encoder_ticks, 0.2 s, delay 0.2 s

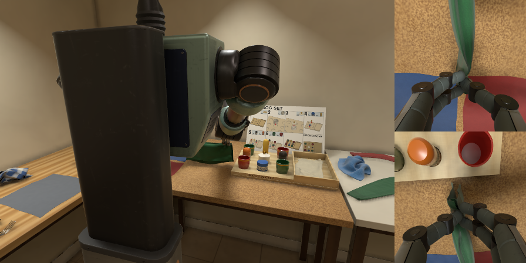R joints 47 -17 59 -12 -108 -166, 623 -85 134, 0 1 -100, -100 8 0, 0, tips 0 -6 144, 12 7 146, -12 6 145. L joints 49 -15 58 -10 -107 4, 631 99 134, 0 -1 -100, -100 8 0, 0, tips 0 9 146, 12 -1 147, -12 -2 146. Torso joints 737. Base. Camera -466 -265 510, 92 28 -28, 29 -96 -2
2588,1851,2724,1916,823,158,0,0,-6,144,12,7,146,-12,6,145,2601,1873,2707,1934,829,2097,0,0,9,146,12,-1,147,-12,-2,146,737,0,0,2048

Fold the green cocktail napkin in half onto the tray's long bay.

2594,1852,2722,1918,818,159,0,0,-1,141,12,3,144,-12,2,144,2605,1872,2709,1934,823,2098,0,0,0,142,12,6,143,-12,3,143,737,0,0,2048
